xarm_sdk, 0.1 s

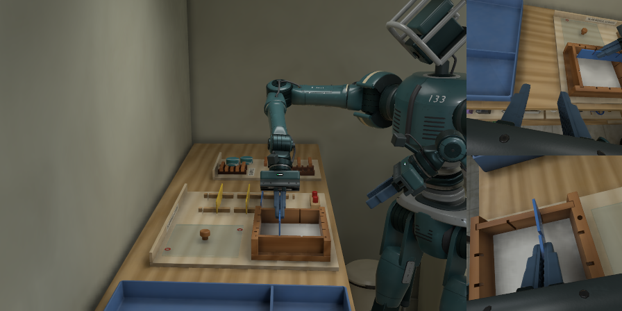R 512 -132 108, 38 48 -79, 78 -62 -1, 3. L 489 185 240, 50 -57 -65, -75 -66 0, 40. Base. Camera 1451 1065 702, -53 -80 -27, -83 55 -2
right.set_servo_cartesian([511.6, -132.2, 108.1, -179.6, -37.4, 51.2])
right.set_gripper_position(24)
left.set_servo_cartesian([488.8, 185.1, 239.8, 179.9, -49.7, -48.4])
left.set_gripper_position(312)
base.move(0.0, 0.0, 0.0)

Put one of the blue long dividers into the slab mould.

right.set_servo_cartesian([511.5, -132.2, 104.9, -179.6, -37.4, 51.2])
right.set_gripper_position(3)
base.move(0.0, 0.1, 0.0)
